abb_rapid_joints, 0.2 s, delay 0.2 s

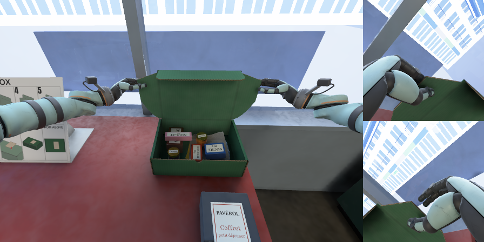R joints 93 65 -93 55 21 49 144, 735 -247 1031, 9 100 0, 100 -9 -1, 34, tips 13 16 104, 18 63 105, 4 62 105. L joints 98 60 -97 64 38 38 135, 737 153 1033, 7 -100 1, -100 -7 0, 0, tips 13 -32 103, 17 -42 104, 4 -42 105. Torso joints 157. Base. Head 2 24. Camera 216 3 1280, 79 3 -62, 3 -100 -1
T_ROB_R: MoveAbsJ [93.1,64.8,-92.8,55.4,21.4,49.4,144.3], vmax, fine, tool0;
T_ROB_R: g_MoveTo 34.1;
T_ROB_R: Set_thumb [12.8,15.9,104.4];
T_ROB_R: Set_index [17.6,62.7,105.5];
T_ROB_R: Set_middle [3.6,62.4,105.4];
T_ROB_L: MoveAbsJ [98.3,59.7,-96.7,63.9,38.0,37.6,135.4], vmax, fine, tool0;
T_ROB_L: g_MoveTo 0.0;
T_ROB_L: Set_thumb [13.3,-32.4,103.4];
T_ROB_L: Set_index [16.8,-41.8,104.4];
T_ROB_L: Set_middle [3.5,-41.7,105.2];
Set_torso [156.6];
Set_base [0.0,0.0,0.0];
Set_head [1.9,24.0];

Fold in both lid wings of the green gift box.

T_ROB_R: MoveAbsJ [93.4,64.2,-91.6,58.2,23.1,45.2,144.0], vmax, fine, tool0;
T_ROB_R: g_MoveTo 34.4;
T_ROB_R: Set_thumb [12.7,15.5,104.8];
T_ROB_R: Set_index [17.6,62.5,105.6];
T_ROB_R: Set_middle [3.6,62.3,105.6];
T_ROB_L: MoveAbsJ [98.3,59.6,-96.8,63.9,38.0,37.5,135.4], vmax, fine, tool0;
T_ROB_L: Set_thumb [17.0,-60.8,87.0];
T_ROB_L: Set_index [16.3,-24.7,95.2];
T_ROB_L: Set_middle [4.6,-27.9,96.3];
Set_base [0.0,0.1,0.0];
Set_head [2.1,24.0];
